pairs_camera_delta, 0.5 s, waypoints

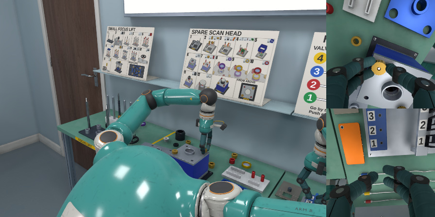R 453 264 731, 0 94 35, 75 23 -61, 7, tips 0 -13 146, 12 12 147, -12 12 147. L 177 174 1049, -1 94 34, -38 31 -87, 17, tips 0 17 145, 12 -17 146, -12 -18 146. Base. Camera 651, 0 -94 -34

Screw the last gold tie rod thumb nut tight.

R: position x=+0 y=+0 z=+0 grip=+1 thumb thumb_x=+0 thumb_y=+0 thumb_z=+0 index index_x=+0 index_y=-1 index_z=+0 middle middle_x=+0 middle_y=+0 middle_z=+0 | L: position x=-1 y=+0 z=+0 rotation rx=-0.7 ry=+61.5 rz=+22.2 grip=-15 thumb thumb_x=+0 thumb_y=-5 thumb_z=-2 index index_x=+0 index_y=+6 index_z=-2 middle middle_x=+0 middle_y=+4 middle_z=-1
